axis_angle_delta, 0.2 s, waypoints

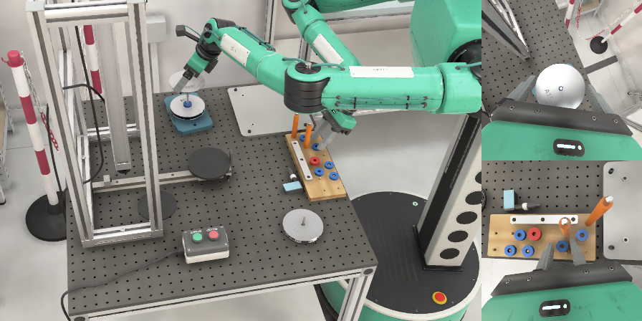R 387 50 42, 46 20 -87, 39 -92 0, 34. L 775 -93 144, 48 -16 -86, -33 -94 0, 104. Base. Camera 651 1314 1231, -2 -70 -71, -100 -1 4

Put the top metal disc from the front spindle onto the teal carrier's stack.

right position: 0.3 0.1 -0.7; rotation: 0.03 -0.69 0.73 0.1
left position: 0.0 -0.1 -1.8; rotation: 0.12 -0.90 -0.42 0.1; gripper: 9.6
